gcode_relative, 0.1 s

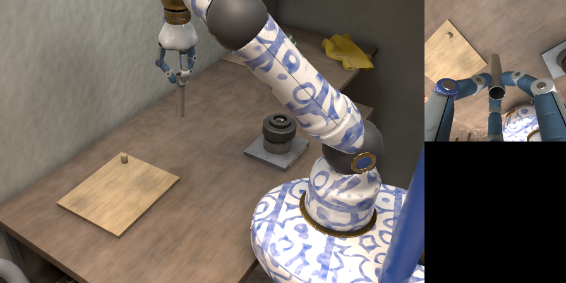R 489 -161 255, 0 1 -100, -98 -18 -1, 16, tips 0 -14 146, 14 8 146, -15 8 146. Base. Camera 68 760 817, 27 -75 -60, -94 -35 1

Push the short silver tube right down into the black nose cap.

G91 G1 X-22.2 Y-12.7 Z2.0 A0.0 B0.1 C-2.8 S1.2
